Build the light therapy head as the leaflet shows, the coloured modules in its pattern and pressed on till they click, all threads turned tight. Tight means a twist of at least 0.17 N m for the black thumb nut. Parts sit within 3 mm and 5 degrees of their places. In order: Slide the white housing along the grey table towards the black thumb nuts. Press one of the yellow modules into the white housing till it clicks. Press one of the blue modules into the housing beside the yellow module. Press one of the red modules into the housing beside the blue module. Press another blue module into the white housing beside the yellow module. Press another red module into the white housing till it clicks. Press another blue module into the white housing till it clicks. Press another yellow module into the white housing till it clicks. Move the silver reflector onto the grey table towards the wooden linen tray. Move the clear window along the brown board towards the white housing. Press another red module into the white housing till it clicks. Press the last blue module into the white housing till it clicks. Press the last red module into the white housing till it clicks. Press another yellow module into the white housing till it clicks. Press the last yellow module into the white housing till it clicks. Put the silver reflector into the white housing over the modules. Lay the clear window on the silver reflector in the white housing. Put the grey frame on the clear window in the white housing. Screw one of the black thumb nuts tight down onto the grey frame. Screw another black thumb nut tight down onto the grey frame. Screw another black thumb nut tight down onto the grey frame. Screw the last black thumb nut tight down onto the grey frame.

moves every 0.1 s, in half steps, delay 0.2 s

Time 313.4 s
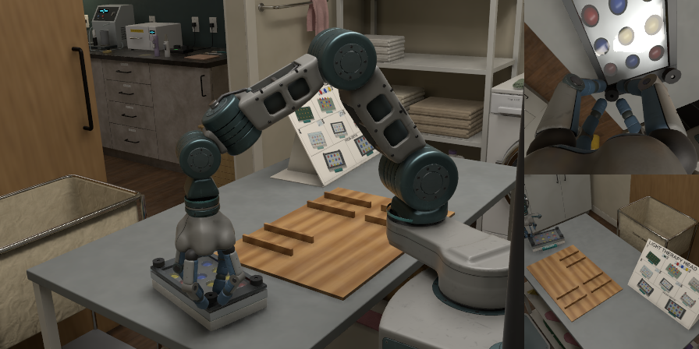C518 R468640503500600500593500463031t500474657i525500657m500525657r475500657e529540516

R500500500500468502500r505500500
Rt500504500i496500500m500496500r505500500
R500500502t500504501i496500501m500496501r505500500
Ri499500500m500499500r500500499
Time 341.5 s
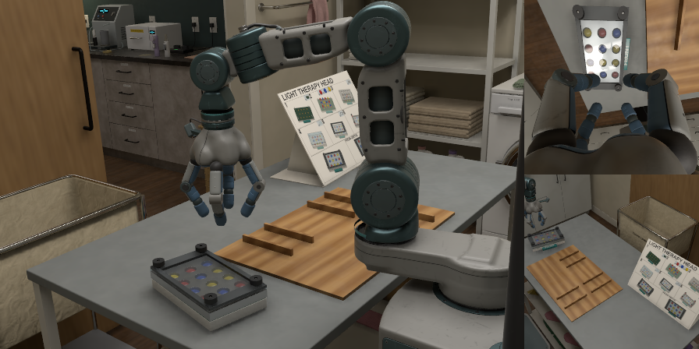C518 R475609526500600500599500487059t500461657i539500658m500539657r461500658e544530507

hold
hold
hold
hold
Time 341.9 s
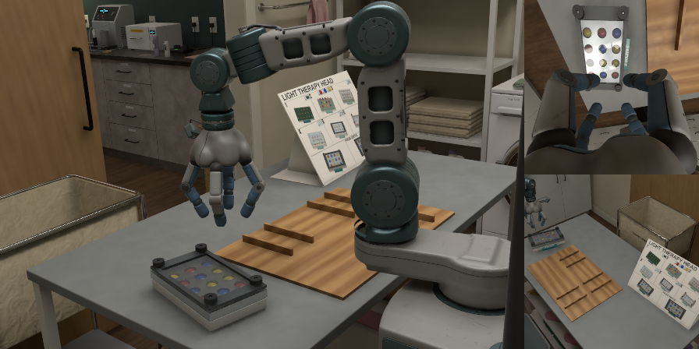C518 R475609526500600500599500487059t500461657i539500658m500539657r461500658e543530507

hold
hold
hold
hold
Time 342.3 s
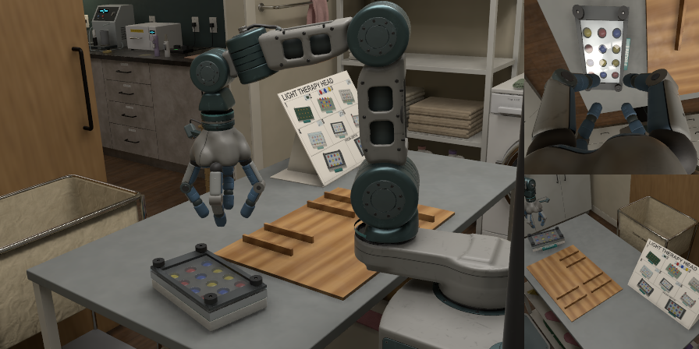C518 R475609526500600500599500487059t500461657i539500658m500539657r461500658e543530507

done
